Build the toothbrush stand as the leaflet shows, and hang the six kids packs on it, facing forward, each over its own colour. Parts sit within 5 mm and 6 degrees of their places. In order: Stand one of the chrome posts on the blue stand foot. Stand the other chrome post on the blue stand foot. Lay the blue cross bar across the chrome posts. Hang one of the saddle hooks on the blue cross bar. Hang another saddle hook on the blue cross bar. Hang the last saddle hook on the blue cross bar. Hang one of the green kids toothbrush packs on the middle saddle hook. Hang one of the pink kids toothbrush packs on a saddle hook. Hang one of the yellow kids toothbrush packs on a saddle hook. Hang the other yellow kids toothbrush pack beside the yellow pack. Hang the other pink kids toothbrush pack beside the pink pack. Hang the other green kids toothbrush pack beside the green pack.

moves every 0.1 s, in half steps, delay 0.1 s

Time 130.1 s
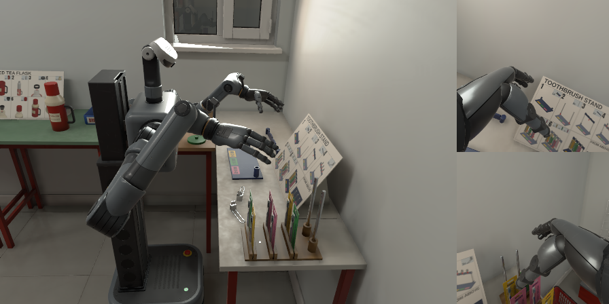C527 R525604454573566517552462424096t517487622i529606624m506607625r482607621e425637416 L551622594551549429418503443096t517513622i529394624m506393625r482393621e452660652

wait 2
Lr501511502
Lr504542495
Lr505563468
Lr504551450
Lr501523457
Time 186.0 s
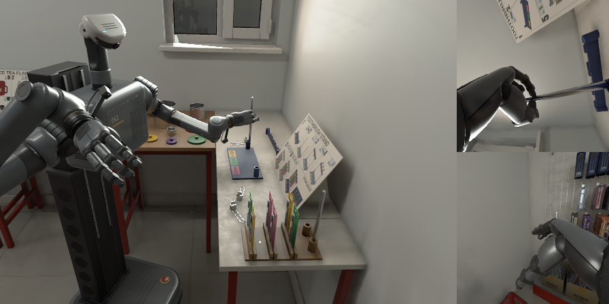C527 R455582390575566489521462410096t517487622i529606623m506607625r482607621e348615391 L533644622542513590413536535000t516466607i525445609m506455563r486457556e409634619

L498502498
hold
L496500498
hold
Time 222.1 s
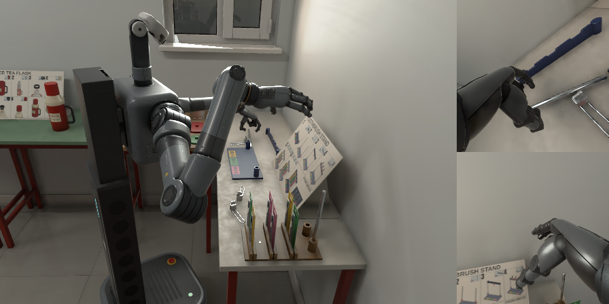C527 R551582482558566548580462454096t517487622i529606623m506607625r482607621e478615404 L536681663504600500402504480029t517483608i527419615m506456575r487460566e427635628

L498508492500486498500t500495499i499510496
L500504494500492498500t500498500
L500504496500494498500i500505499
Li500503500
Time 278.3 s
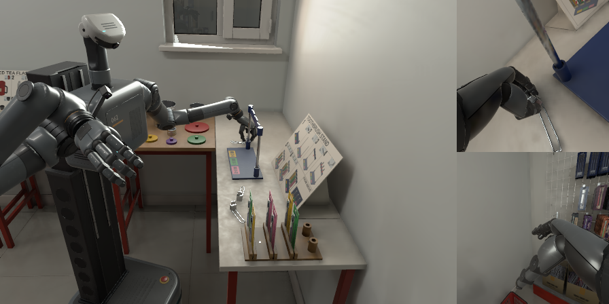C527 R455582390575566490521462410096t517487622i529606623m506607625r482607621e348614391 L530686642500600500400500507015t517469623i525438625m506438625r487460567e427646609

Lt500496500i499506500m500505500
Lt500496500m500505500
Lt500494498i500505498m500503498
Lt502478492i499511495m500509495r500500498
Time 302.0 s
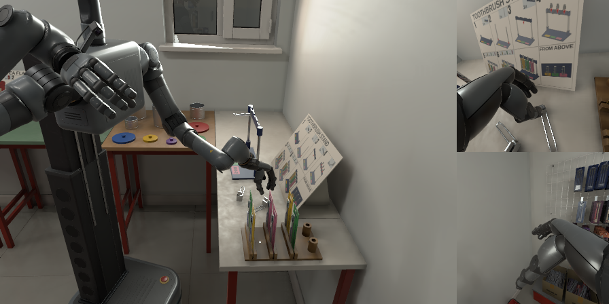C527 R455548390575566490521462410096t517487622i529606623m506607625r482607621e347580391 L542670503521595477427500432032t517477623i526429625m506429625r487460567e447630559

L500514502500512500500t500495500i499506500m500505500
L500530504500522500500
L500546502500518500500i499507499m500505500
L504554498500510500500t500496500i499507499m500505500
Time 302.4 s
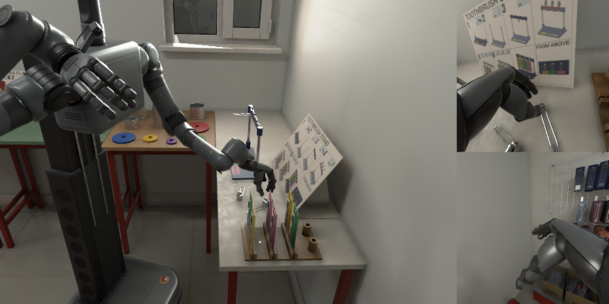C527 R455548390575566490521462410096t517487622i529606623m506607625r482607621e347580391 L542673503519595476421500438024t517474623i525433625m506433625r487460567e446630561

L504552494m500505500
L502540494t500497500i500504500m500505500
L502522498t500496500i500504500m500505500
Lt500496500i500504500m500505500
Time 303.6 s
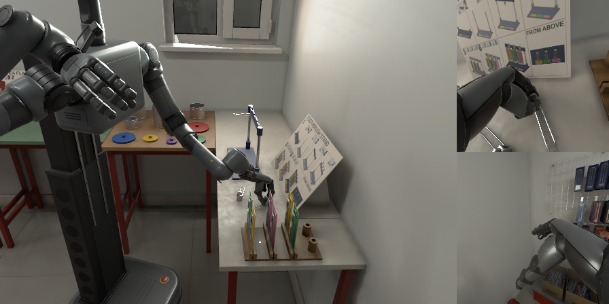C527 R455548390575566490521462410096t517487622i529606623m506607625r482607621e347580391 L543682502518595475419500442006t516465623i524443624m506443624r487460563e446630560

L497410522500508500500r500500497
L497406536500512500500
L496408548500514500500r500499497
L496408558500516502500e498488558
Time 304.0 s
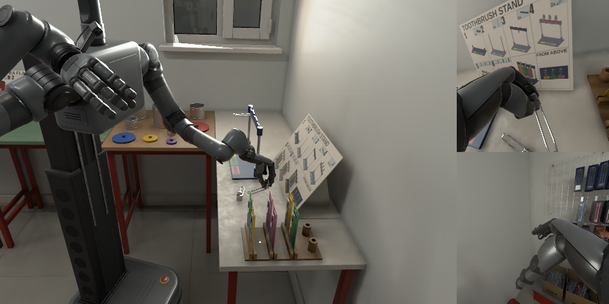C527 R455548390575566490521462410096t517487622i529606623m506607625r482607621e347580391 L542663507517595474415501447006t516465623i524443624m506443624r487460560e446629567

L494410562500518502500e500484560
L494412564500518500500t506465482r500499499e498482560
L493414566498518500500
L493416568498518502500
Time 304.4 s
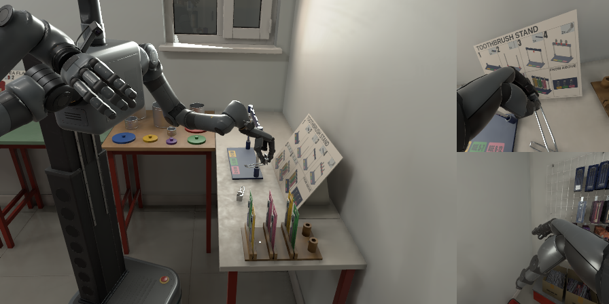C527 R455548390575566490521462410096t517487622i529606623m506607625r482607621e348580391 L540644520514595472409501458006t516465623i524443624m506443624r487458557e445626580

L495418572500520502500
L495420578500520500500
L493426580498518500500
L491436586498518500500
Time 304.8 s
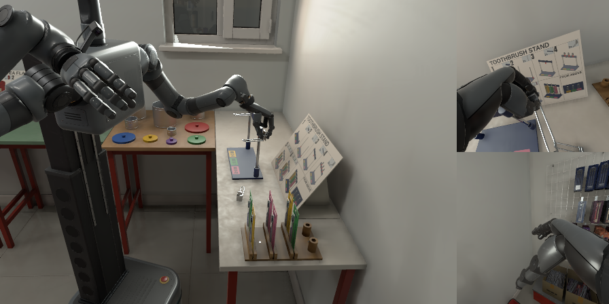C527 R455548390575566490521462410096t517487622i529606623m506607625r482607621e348580391 L539626536509595470404501472006t516465623i524443624m506443624r487458557e444621591

L490446594500518500500
L490458600500516502500
L490472604500514502500
L490488608500510500500
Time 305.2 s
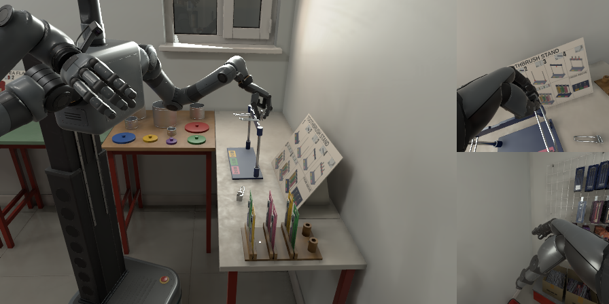C527 R455548390575566490521462410096t517487622i529606623m506607625r482607621e348580391 L536614556505595468401501485006t516465623i524443624m506443624r487458557e439617600

L488502606498506500500
L490518600500504500500
L495530586
L502536556
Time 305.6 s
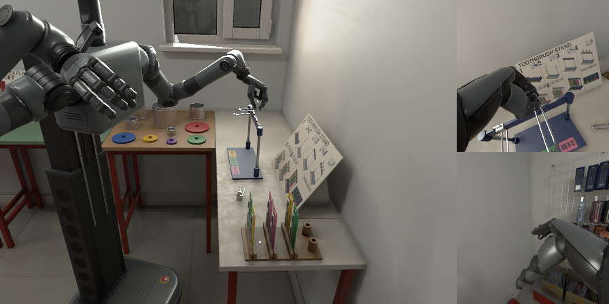C527 R455548390575566490521462410096t517487622i529606623m506607625r482607621e348580391 L534614580504595468400501491006t516465623i524443624m506443624r487458557e431615605

L507536528500500500500
L506522510
hold
hold
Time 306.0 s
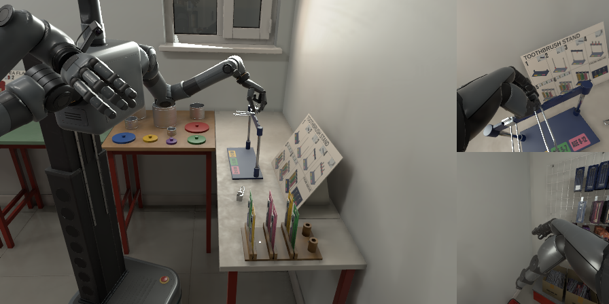C527 R455548390575566490521462410096t517487622i529606623m506607625r482607621e348580391 L535621588504595468400501491006t516465623i524443624m506443624r487458557e428615605

hold
L498500500
L496504500498500496500
L494508500496500492500
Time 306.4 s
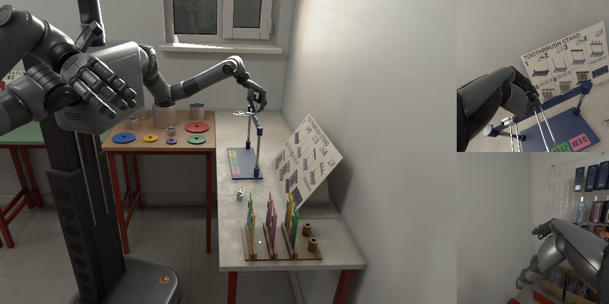C527 R455548390575566490521462410096t517487622i529606623m506607625r482607621e348580391 L535621588504595468400501491006t516465623i524443624m506443624r487458557e428615605

L496508500
L496508498498498498500
L498510498t507465483i498520491m500517491r500499499
L500512500
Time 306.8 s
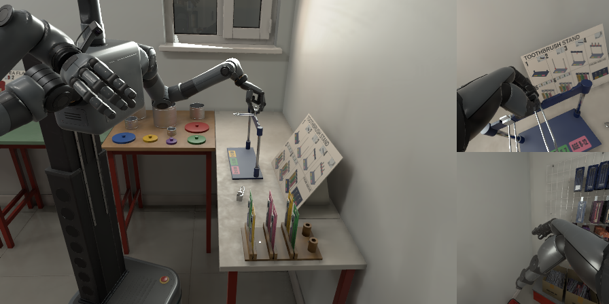C527 R455548390575566490521462410096t517487622i529606623m506607625r482607621e348580391 L534623588508594466401505490006t516465623i524443624m506443624r487458557e425617604

L500512500
L500510500
L500508500
L500510500
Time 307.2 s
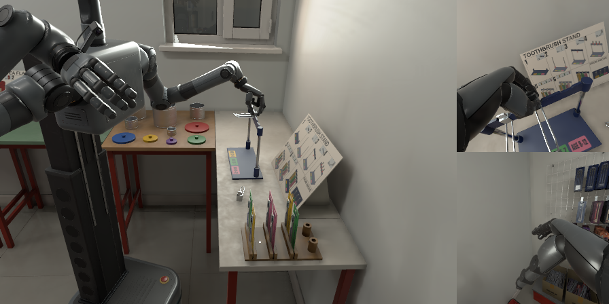C527 R455548390575566490521462410096t517487622i529606623m506607625r482607621e348580391 L534625588508594466401505490006t517465623i524443624m506443624r486457556e424618603

L500510500
L500510500
L500510500
L500510500
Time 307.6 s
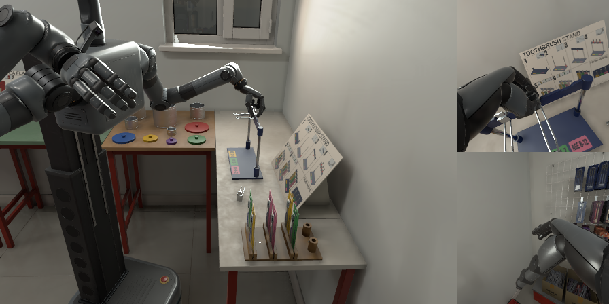C527 R455548390575566490521462410096t517487622i529606623m506607625r482607621e348580391 L534627588508594466401505490006t517465623i524443624m506443624r486457556e423618603

L500510500
L500512500
L500512500
L498510500
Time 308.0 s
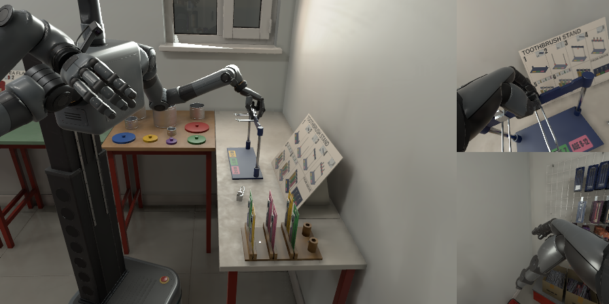C527 R455548390575566490521462410096t517487622i529606623m506607625r482607621e348580391 L534630588508594466401505490006t517465623i524443624m506443624r486457556e422619602

hold
L500500500500500500500
hold
hold
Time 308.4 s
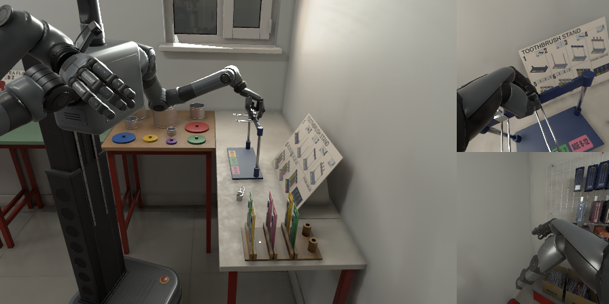C527 R455548390575566490521462410096t517487622i529606623m506607625r482607621e347580391 L534630588508594466401505490006t517465623i524443624m506443624r486457556e422619602

hold
hold
hold
hold
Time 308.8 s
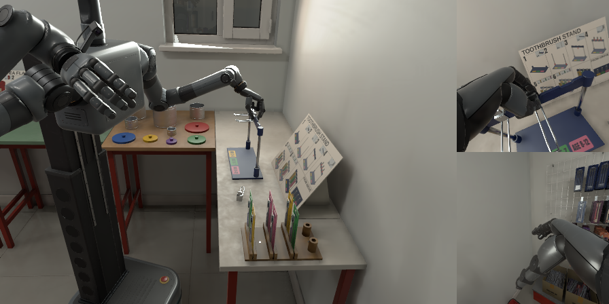C527 R455548390575566490521462410096t517487622i529606623m506607625r482607621e348580391 L534630588508594466401505490006t517465623i524443624m506443624r486457556e422619602

hold
Lt503476490i499514494m500511495
L500498500t501494498i500503499m500503499
Lt500501500i500499500m500499500
Lt500501500i500499500m500499500
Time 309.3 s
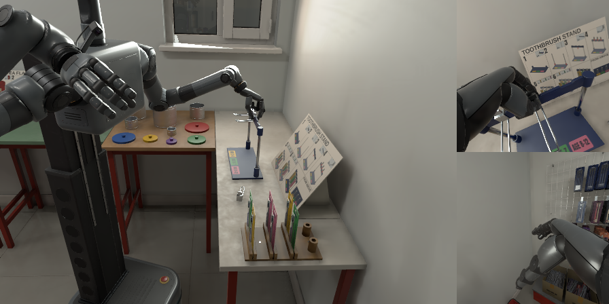C527 R455548390575566490521462410096t517487622i529606623m506607625r482607621e348580391 L534630588508594466401505490009t517467623i525442625m506442624r486457556e422619602

L500500500t500501500i500498500m500498500
Lt500501500i500498500m500498500
Lt500506500i501493500m500493500r500501503
Lt500509500i501491500m500490500r500501505
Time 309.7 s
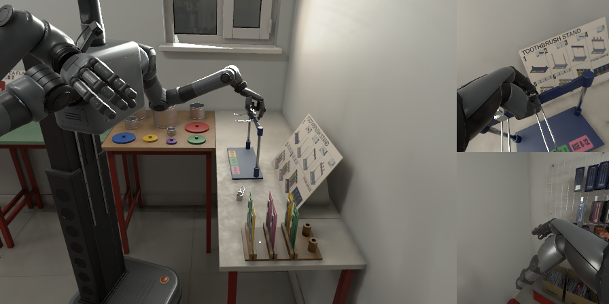C527 R455548390575566490521462410096t517487622i529606623m506607625r482607621e348580391 L534630588508594466401505490013t517469623i525439625m506440624r486457556e422619602

L500486500t500506500m500492500r500501505
L500466500r500501505
L500452500r500501505
L500444500r500501504
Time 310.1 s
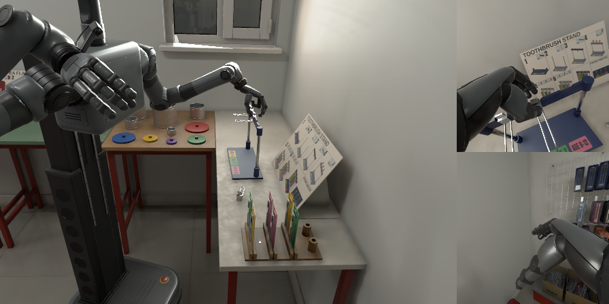C527 R455548390575566490521462410096t517487622i529606623m506607625r482607621e348580391 L534625588508594466401505490029t517476623i526431625m506431624r487459563e423618603

L500448500r500501503
L500464500
L500480500
L500492500
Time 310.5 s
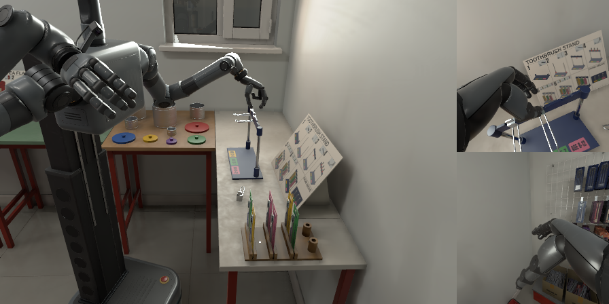C527 R455548390575566490521462410096t517487622i529606623m506607625r482607621e348580391 L534616588508594466401505490029t517476623i526431625m506430624r487460566e427616605

hold
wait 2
L502500500
L504500498 B498500500
L508500498 B496500500
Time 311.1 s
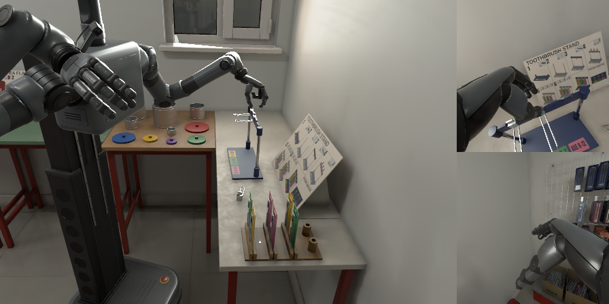C527 R455548390575566490521462410096t517487622i529606623m506607625r482607621e348580391 L534615588508594466401505490029t517476623i526431625m506430624r487460567e427616605

L510500498 B495500500
L510500496 B494500500
L514500497 B492500500
L520498495 B490500500
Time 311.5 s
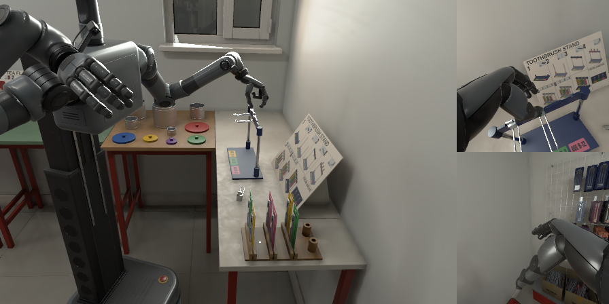C527 R453548391575566490521462410096t517487622i529606623m506607625r482607621e346580391 L534615588508594466401505490029t517476623i526431625m506430624r487460567e427615606

L522498495 B489500500
L522500495 B488500500
L524500493 B486500500
L526500491 B485500500
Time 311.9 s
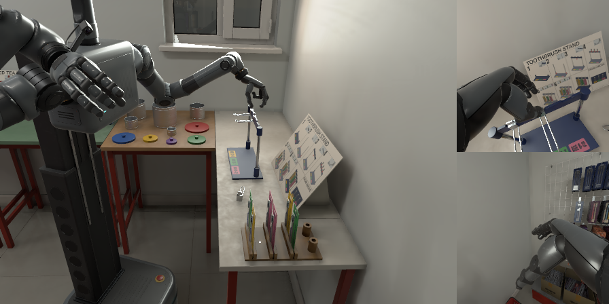C527 R449548392575566490521462410096t517487622i529606623m506607625r482607621e341580393 L534615588508594466401505490029t517476623i526431625m506430624r487460567e427614607

L528498493 B485500500
L528498493 B485500500
L530500491 B484500499
L532500491 B484500499
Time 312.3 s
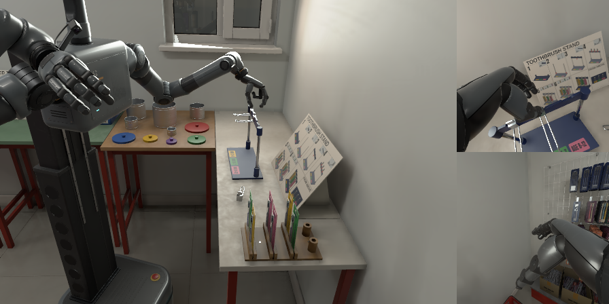C527 R442548394575566490521462410096t517487622i529606623m506607625r482607621e335580394 L534615588508594466401505490029t517476623i526431625m506430624r487460567e426613608

R498500500 L530500491 B484500500
L528500491 B484500500
R500500500 L530500493 B484500500
L530498493 B485500500
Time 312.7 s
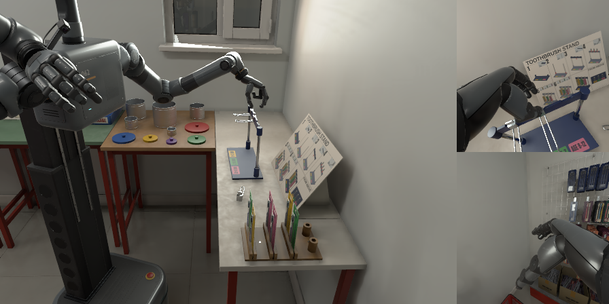C527 R435548395575566490521462410096t517487622i529606623m506607625r482607621e327580397 L534615587508594466401505491029t517476623i526431625m506430624r487460567e426611609

L528500493 B485500500
L526500493 B486500500
L524500493 B487500500
L520500493 B488500500
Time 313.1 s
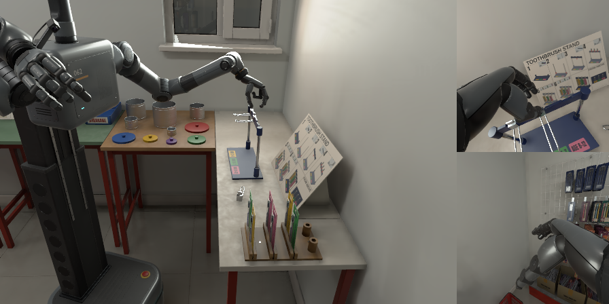C527 R429548397575566490521462410096t517487622i529606623m506607625r482607621e321580398 L534615587508594466401505491029t517476623i526431625m506430624r487460567e425610609

L520500493 B489500500
L518500495 B491500500
L514500497 B493500500
L512502498 B494500500
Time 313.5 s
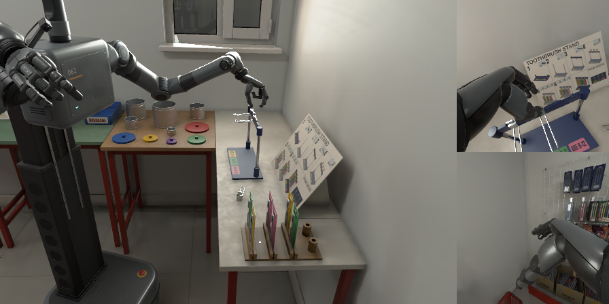C527 R424548399575566490521462410096t517487622i529606623m506607625r482607621e317580400 L534615587508594466401505491029t517476623i526431625m506430624r487460567e424608609

R502500500 L510500498 B496500500
B497500499
L502500500
hold
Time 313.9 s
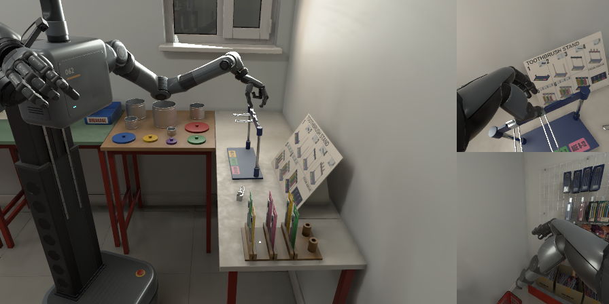C527 R422548399575566490521462410096t517487622i529606623m506607625r482607621e315580400 L534615587508594466401505491029t517476623i526431625m506430624r487460567e424608609

hold
hold
L487504475506516492500t500501500i500499500m500499500
L470508449513534484500
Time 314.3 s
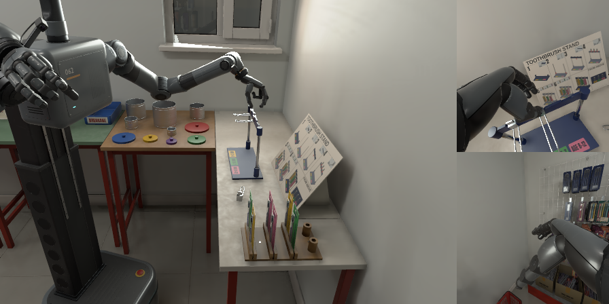C527 R422548399575566490521462410096t517487622i529606623m506607625r482607621e314580400 L534615587508594466401505491029t517476623i526431625m506430624r487460567e424608609

L459512426515548479500i500499500
L453518414515556475500
L453526410513558474500
L457534410511558474500
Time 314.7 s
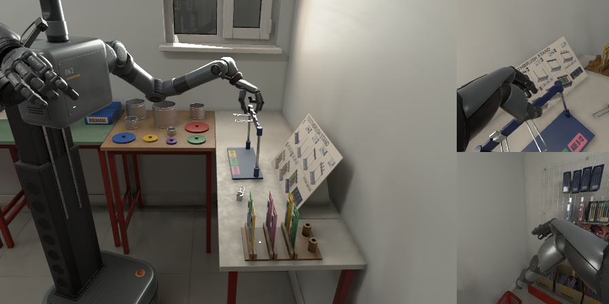C527 R422548399575566490521462410096t517487622i529606623m506607625r482607621e314580400 L526618573513596474405520525031t517477623i526430625m506429625r487460567e417612610

L465544411509558476500
L473552413507554478500
L483562419509552482500
L489570424511550486500
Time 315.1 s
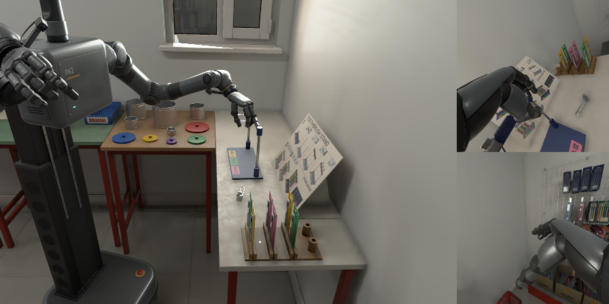C527 R422548399575566489521462410096t517487622i529606623m506607625r482607621e315580400 L519627553520595475429532563031t517477623i526430625m506429625r487460567e412615609

L493572424514550489500
L495570424516548489500
L493568426520548489500
L491568424524550489500
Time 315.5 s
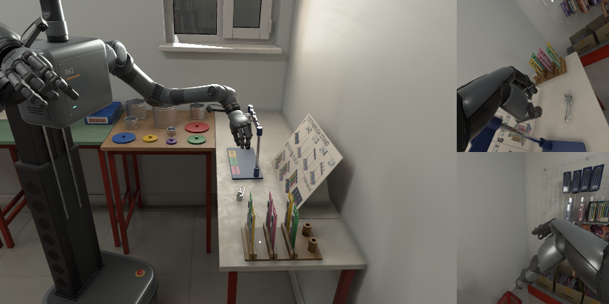C527 R422548399575566489521462410096t517487622i529606623m506607625r482607621e315580400 L517642536520595477460529587031t517477623i526430625m506429625r487460567e419615604

L491568424527552487500
L489568424529550485500
L491568432527546483500
L494564444521538485500
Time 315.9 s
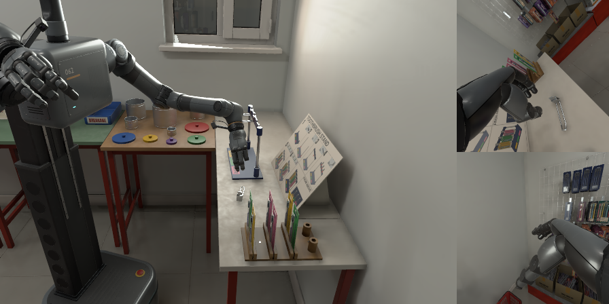C527 R422548399575566489521462410096t517487622i529606623m506607625r482607621e314580400 L515658519523597489499512599031t517477623i526430625m506429625r487460567e430613594

L497554464512526488500
L501538484504512494500
L500522496502504498500
hold
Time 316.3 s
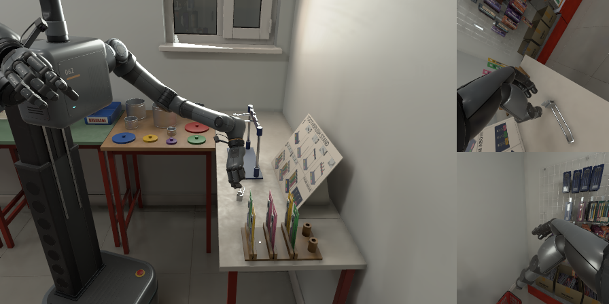C527 R422548399575566489521462410096t517487622i529606623m506607625r482607621e314580400 L514670510530595494520500598031t517477623i526430625m506429625r487460567e435614586

hold
hold
L504518494498498500500t500498500i500503500m500503500
L508540490498496500500t500496500i500505500m500505500
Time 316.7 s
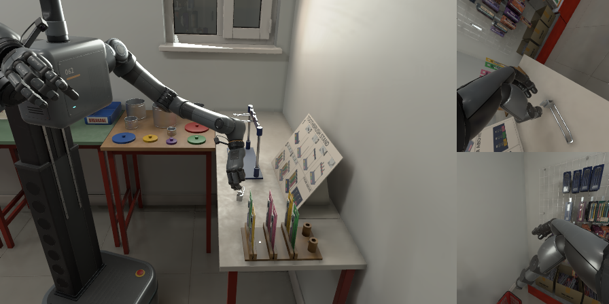C527 R422548399575566490521462410096t517487622i529606623m506607625r482607621e315580400 L515671510530595494520500598031t517477623i526430625m506430625r487460567e435614585

L508550492i500505500m500505500
L508548498t500496500i500505500m500505500
L506542498t500497500i500505500m500505500
L504532498t500497500i500505500m500505500
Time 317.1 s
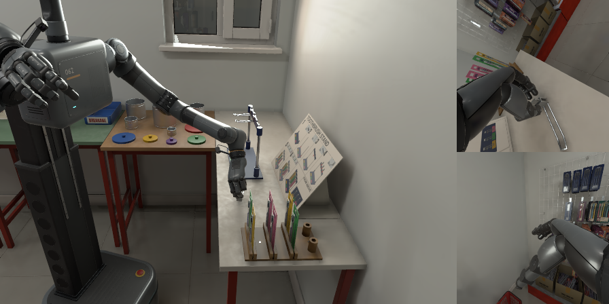C527 R422548399575566490521462410096t517487622i529606623m506607625r482607621e315580400 L517682509530595494518500598020t517472623i525436625m506436625r487460567e436615580

L502516500t500497500i499505500m500505500
Lt500497500i499506500m500505500
Lt500496500i499506500m500505500
Lt500496500i499506500m500505500
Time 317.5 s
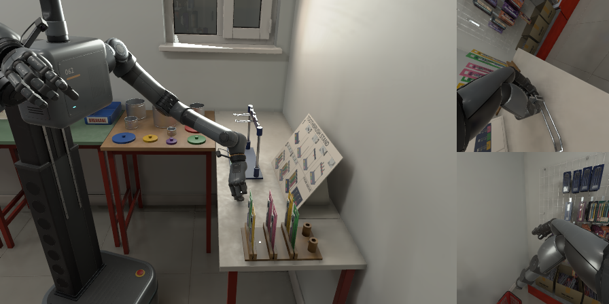C527 R422548399575566490521462410096t517487622i529606623m506607625r482607621e315580400 L517685509530595494519501598011t517469623i524442625m506442625r487460567e436615578

Lt500499500i500502499m500501500
Lt502485495i499508496m500506496r500500499
L500496500t504470488i499514493m500513492r500500497
L500470500500498500500t505462481i498520491m500517490
